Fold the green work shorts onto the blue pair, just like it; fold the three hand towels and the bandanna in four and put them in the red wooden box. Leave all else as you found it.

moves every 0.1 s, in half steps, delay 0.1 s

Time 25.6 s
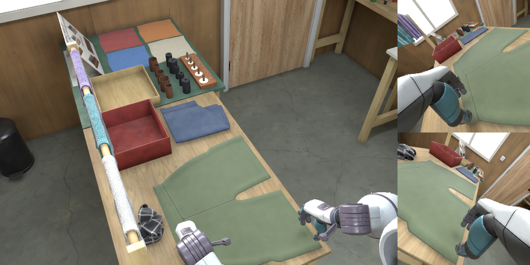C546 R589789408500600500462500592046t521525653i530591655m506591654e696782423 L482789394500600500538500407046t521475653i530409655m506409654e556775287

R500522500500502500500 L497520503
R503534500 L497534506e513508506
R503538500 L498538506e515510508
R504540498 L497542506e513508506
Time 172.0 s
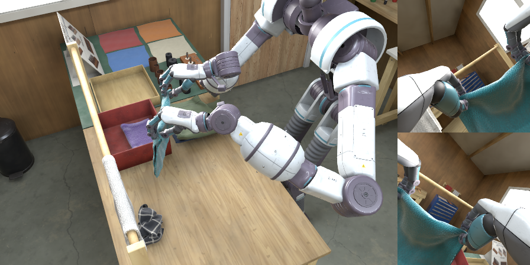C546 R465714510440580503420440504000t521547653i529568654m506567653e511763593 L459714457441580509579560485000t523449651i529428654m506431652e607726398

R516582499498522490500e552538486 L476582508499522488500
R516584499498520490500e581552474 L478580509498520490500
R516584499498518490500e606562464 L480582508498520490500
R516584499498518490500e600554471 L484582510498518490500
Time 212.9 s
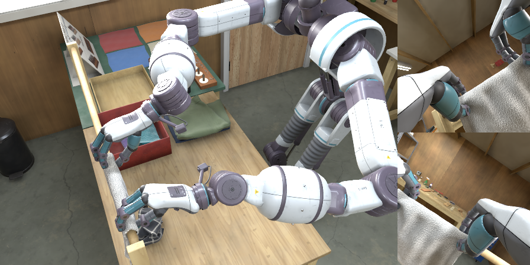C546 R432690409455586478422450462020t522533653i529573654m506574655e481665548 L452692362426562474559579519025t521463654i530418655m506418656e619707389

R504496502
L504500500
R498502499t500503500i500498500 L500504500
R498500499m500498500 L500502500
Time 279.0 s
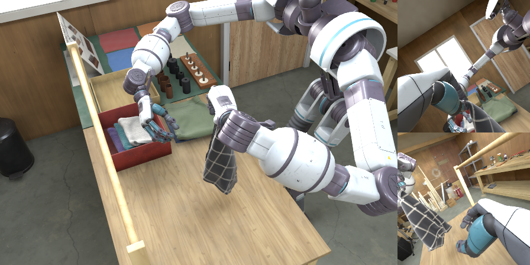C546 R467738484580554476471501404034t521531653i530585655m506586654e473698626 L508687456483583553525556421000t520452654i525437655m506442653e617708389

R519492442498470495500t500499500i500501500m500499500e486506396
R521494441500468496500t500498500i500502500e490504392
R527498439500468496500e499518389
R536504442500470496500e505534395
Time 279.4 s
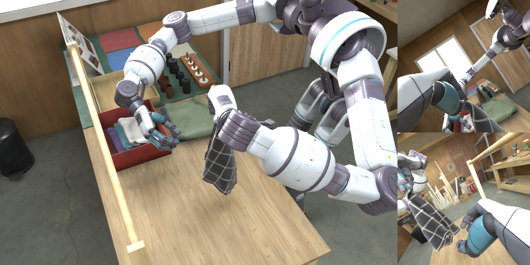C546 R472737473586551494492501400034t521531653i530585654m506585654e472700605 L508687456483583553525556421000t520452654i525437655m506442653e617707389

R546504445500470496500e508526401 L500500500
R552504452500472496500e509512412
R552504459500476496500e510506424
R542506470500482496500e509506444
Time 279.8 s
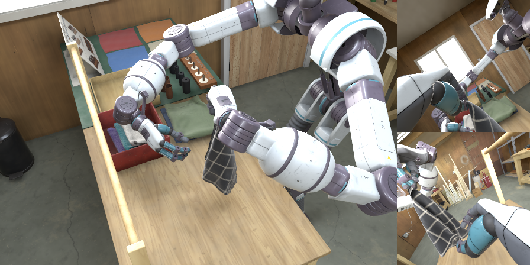C546 R480737465587548509510500400035t521531653i530585654m506585654e473704590 L508687456483583553525556421000t520452654i525437655m506442653e617707389

R531506480501486498500
R516504490
R505500496500498500500
hold
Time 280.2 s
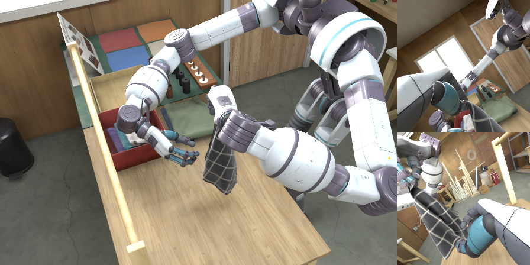C546 R486738461587547516518501402035t521531653i530585654m506585654e475705582 L508687456483583553525556421000t520452654i525437655m506442653e617708389

hold
hold
hold
hold
hold
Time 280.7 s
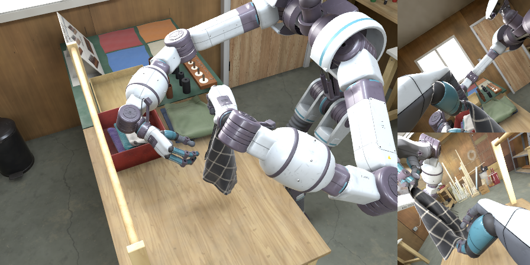C546 R486738462587547516518501402035t521531653i530585654m506585654e475705581 L508687456483583553525556421000t520452654i525437655m506442653e617707389

R505502498
R513504497
R521508495
R523510494
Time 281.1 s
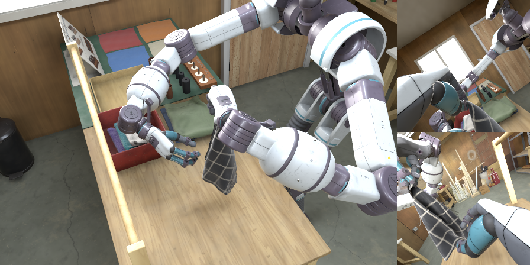C546 R488739461587547516518501402035t521531653i530585654m506585654e475706582 L508687456483583553525556421000t520452654i525437655m506442653e617708389

R525512495
R523512498498500499500
R524512501
R525512504
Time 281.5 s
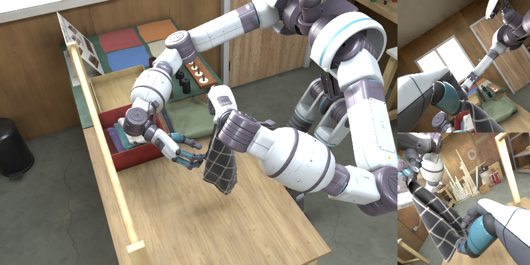C546 R493742461587547516518500402035t521531653i530585654m506585654e475708583 L508687456483583553525556421000t520452654i525437655m506442653e617708389

R526512507e500504513
R524514506
R521512506
R520514506
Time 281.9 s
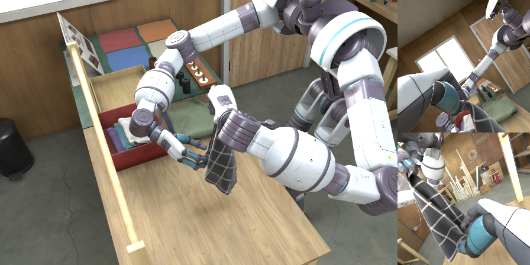C546 R498744462587547516518500402035t521531653i530585654m506585654e476710586 L509687456483583553525556421000t520452654i525437655m506442653e618707389

R515508506
R510506503
R505504503
hold
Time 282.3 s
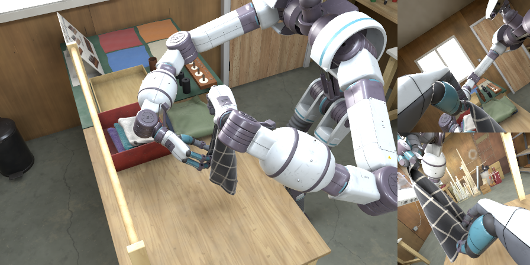C546 R500746463587547516518500402035t521531653i530585654m506585654e476711587 L508687456483583553525556421000t520452654i525437655m506442653e618707389

hold
hold
hold
Rm500499500
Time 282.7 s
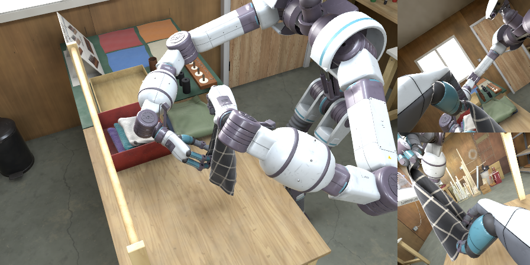C546 R500746463587547516518500402035t521531653i530585654m506585654e476711587 L508687456483583553525556421000t520452654i525437655m506442653e618707389

Rt500504500i500496500m500496500
Rm500496500
Ri500496500m500496500
Rt500503500i500496500m500496500
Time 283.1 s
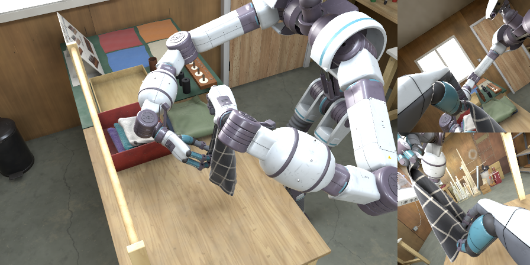C546 R500746463587547516518500402027t521534653i530582654m506581654e476711587 L508687456483583553525556421000t520452654i525437655m506442653e618707389

Rt500503500i500496500m500496500
Rt500503500i500496500m500496500
Rt500503500i500496500m500496500
Rt500503500i500496500m500496500
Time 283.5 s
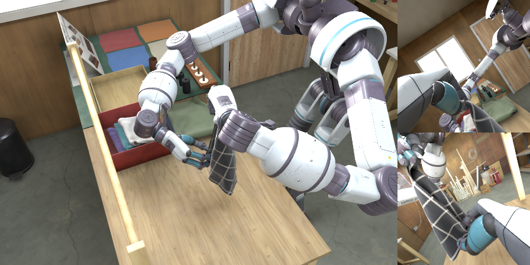C546 R500746463587547516518500402019t522538653i530577654m506576654e476711587 L508687456483583553525556421000t520452654i525437655m506442653e618707389

Rt500503500i500496500m500495500
Rt500503500i500496500m500495500
Rt500503500i500496500m500495500
Rt499503500i500496500m500495500
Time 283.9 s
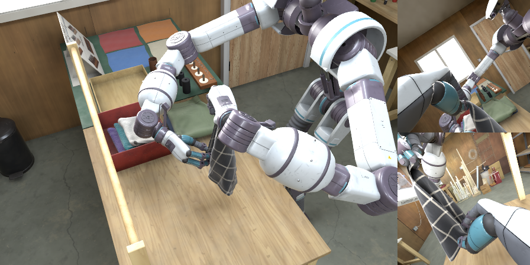C546 R500746463587547516518500402009t522541653i530571654m506570654e476711587 L508687456483583553525556421000t520452654i525437655m506442653e618707389

Rt499504500i500496500m500495500
Rt500504500i500495500m500495500
Rt500504500i500495500m500495500
Rt500504500i500495500m500495500
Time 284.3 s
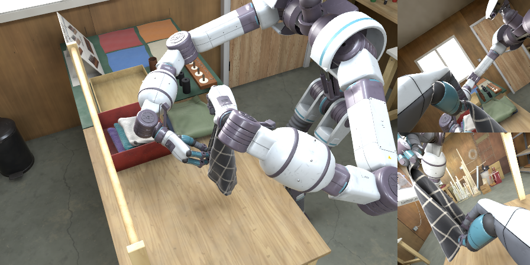C546 R500746463587547516518500402000t521546653i530566655m506564655e476711587 L508687456483583553525556421000t520452654i525437655m506442653e618707389

Rt500504501i500495500
Rt500504500i500495499
Rt500507500
Rt500506498m500498499
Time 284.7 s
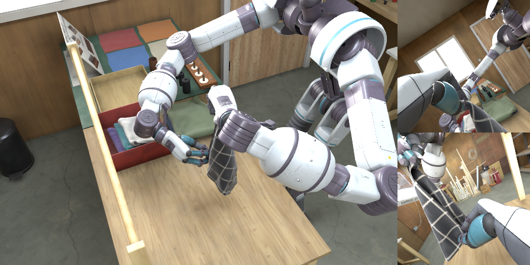C546 R500746463587547516518500402000t521547654i530564655m506561655e476711587 L508687456483583553525556421000t520452654i525437655m506442653e618707389

Rt501516495i499489496m501495498
Rt503525490i498482493m501492496
Rt503530488i498480491m501491495
hold
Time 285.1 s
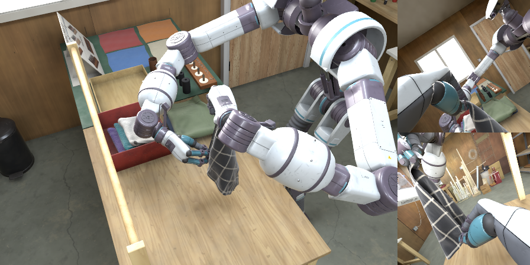C546 R500746463587547516518500402000t521548654i529563655m506560655e476711587 L508687456483583553525556421000t520452654i525437655m506442653e618707389

hold
Ri494483492
Ri493483493
Ri492484493
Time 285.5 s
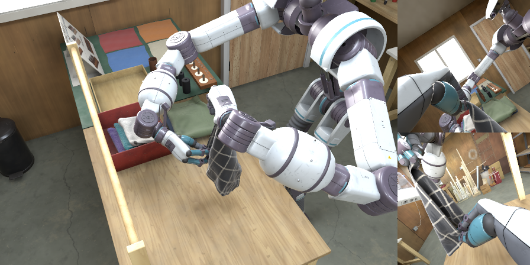C546 R500746463587547516518500402000t522550654i538560654m506560654e476711587 L508687456483583553525556421000t520452654i525437655m506442653e618707389

Ri491485494
hold
Ri493484493
hold
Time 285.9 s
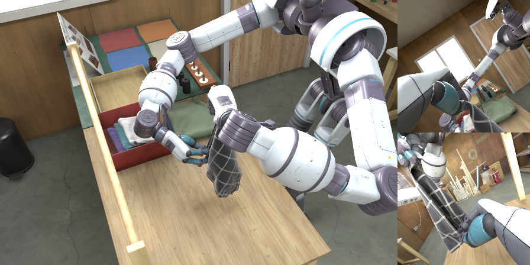C546 R500746463587547516518500402000t520550654i534561654m506559654e476711587 L508687456483583553525556421000t520452654i525437655m506442653e618707389

hold
Ri491486494
hold
Ri494484493
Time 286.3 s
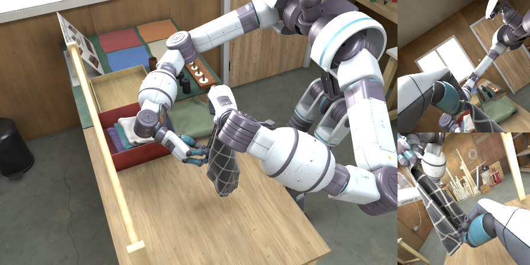C546 R500746463587547516518500402000t519550653i530562655m506560654e476711587 L508687456483583553525556421000t520452654i525437655m506442653e618707389

Ri499481492
hold
Rt505527489
hold
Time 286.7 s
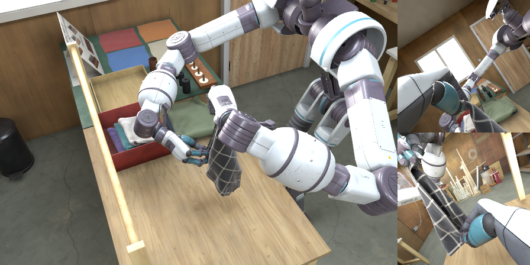C546 R500746463587547516518500402000t518550653i528562655m506560655e476711587 L508687456483583553525556421000t520452654i525437655m506442653e618707389

hold
hold
hold
hold
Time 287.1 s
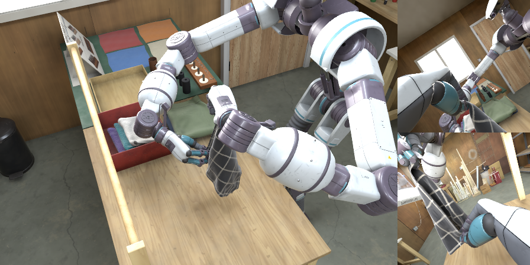C546 R500746463587547516518500402000t518550653i527562655m506561655e476711587 L508687456483583553525556421000t520452654i525437655m506442653e618707389

hold
hold
hold
hold
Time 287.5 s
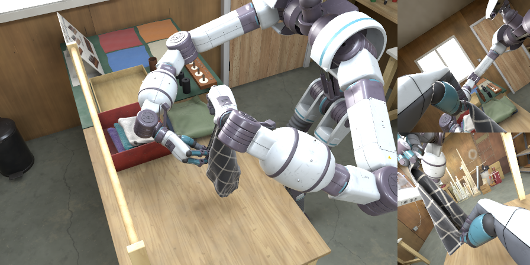C546 R500746463587547516518500402000t518550653i527562655m506561655e476711587 L508687456483583553525556421000t520452654i525437655m506442653e618707389

hold
R493498505500504504500 L497502496500494500500
R487494511501510507500 L496506491498488499500
R479490519501516512500 L493510487498482499500
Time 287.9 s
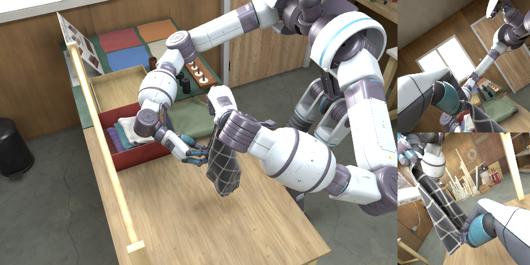C546 R499745463586549513515500401000t518550653i527562655m506561655e475710590 L508687455481583552528555422000t520452654i525436655m506442653e619707389

R477488522499520515500e486472562 L492512485498478499500
R473488522498524517500e485468569 L490514484499476497500
R473488522498524517500e489468569 L489516483497474496500
R474490520500524518500 L487516482496474498500
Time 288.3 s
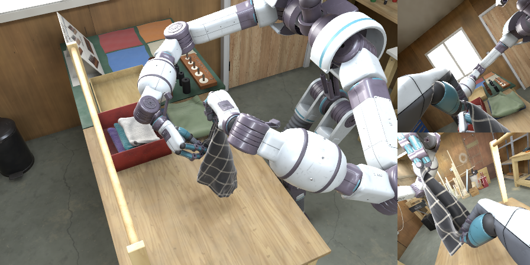C546 R494744467581558500500501400000t519550653i527562655m506560655e472704603 L506690452475584548541554427000t520452654i525436655m506442653e627703388

R474488520500524518500 L487514482496474498500
R477490519501524516500 L489516483498476499500
R477490519499522515500 L488516485498476499500
R475490519500522518500 L486516484496474498500
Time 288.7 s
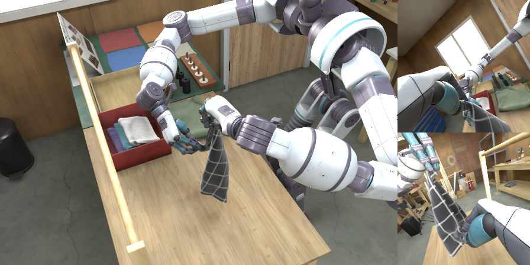C546 R488742470573567488484500401000t519550653i527562655m506560654e471698614 L503693448468585541554552434000t520452654i525436655m506442653e635698387

R473490518500524518500 L486518484496474498500
R476488517500524518500e497444546 L486516484496474498500
R478490516499524515500e498442539 L488518485498474499500
R477488513500522518500 L486518484498474499500
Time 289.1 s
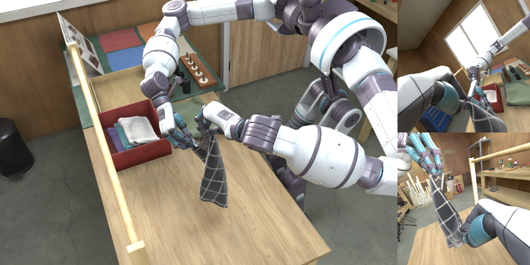C546 R483741473563574478470497405000t519550654i527562655m506560654e471691621 L500697445464587534565550442000t521452654i525436655m506443653e639694387

R476490512500522518500 L483520485496474498500
R478490511500524518500 L482520486496476498500
R477492513501524516500 L483520485496474498500
R478488511501522516500 L483518485496474498500
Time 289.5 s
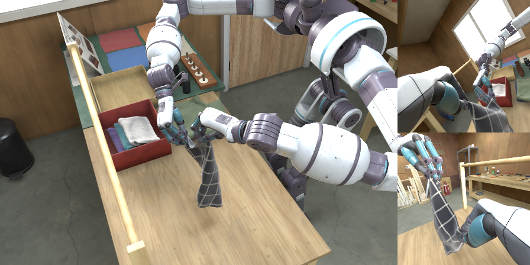C546 R477739476548581467454492412000t519549654i527562655m506559654e471674628 L496701440459588525576548456000t521452654i525436655m506444652e644688386

R480488508502522517500 L485520486496474498500
R480488508504522518500e503438499 L482520486499476497500
R479488505507522517500e502468501 L482520486499476497500
R477488506510524516500 L480520485500474496500
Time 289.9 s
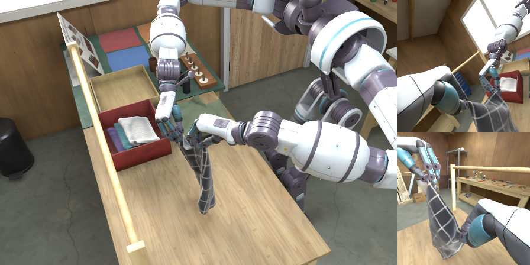C546 R473736477533587463442488419000t519549654i527562655m506559654e471662629 L492705437458589517583546469000t521451654i525436655m506445651e643688386

R475490505510524516500 L480522487498474495500
R475486505509524518500 L478522486497474496500
R478488504509522518500 L480524487497474496500m500502499
R479488502510522516500 L480524485499474497500e479524502
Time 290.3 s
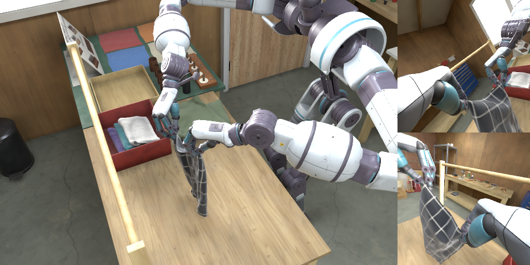C546 R467734478517592465432485429000t520548654i527562655m506559653e471665629 L488710434458590509589543484000t522451654i525436655m506446651e640692386

R479490501510522516500 L479522485500474496500e474526502
R479490501510522516500 L479524485500474496500e471532503
R478490500508522515500 L478524486500474496500
R479490501508522515500 L478526486498476495500
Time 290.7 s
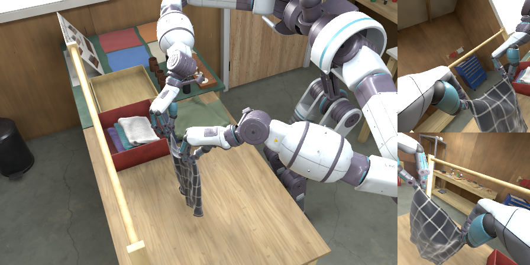C546 R462732478502595469423481439000t520548654i527562655m506558653e470664625 L484715431460592502592540501000t522451654i525435655m506446651e635698387

R479488501509522518500e495486466 L475522487497476496500
R480488499509522518500e495482461 L477524488497474496500
R479490498510524516500e495482457 L478528486500474496500
R479490498510524516500 L478528486500474496500
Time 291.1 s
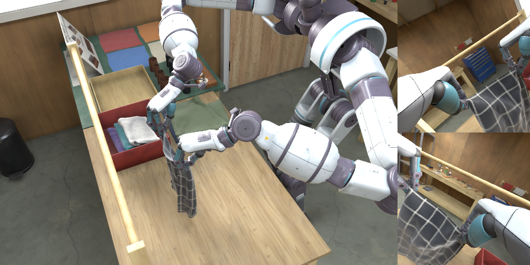C546 R457730479486596475417475450000t520548654i527562655m506558653e469662619 L480720428463593496591538517000t522451654i525435655m506447651e627706389

R479490496510522516500 L475528487498476495500
R482494495510520516500 L476526490497478496500
R484494496509518514500 L478522491497480496500
R488494496506514510500 L484518492499482497500
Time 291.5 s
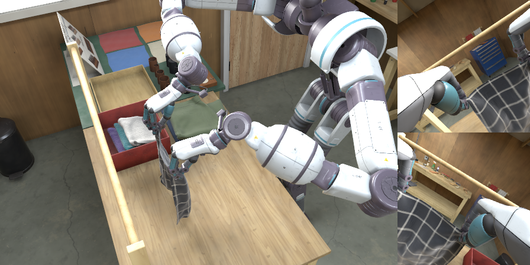C546 R453728478474595482414469459000t521548654i527562655m506558653e469660612 L475724425466593490589535529000t522451654i525435655m506447651e620712391

R490494497505512507500 L489512495499486497500
L494506499t502473489
hold
R500500500501500503500
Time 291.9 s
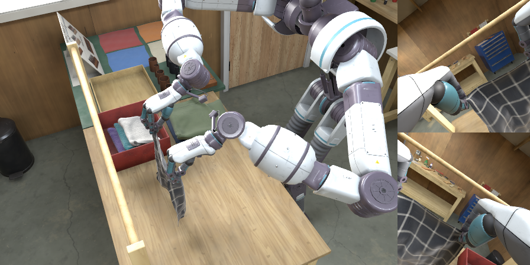C546 R451727478469594487413467464000t521548654i527562655m506558653e468659606 L473727424468594487587534536000t522450654i525435655m506447651e615717393

hold
R500500500500500500500
hold
hold
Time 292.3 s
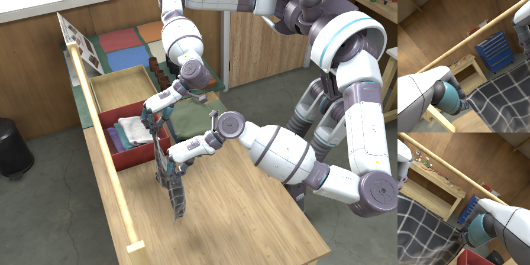C546 R451727478469594487413466464000t521548654i527562655m506558653e468659606 L473727424468594487587534536000t522450654i525435655m506447651e615717393

L501502498
hold
hold
hold
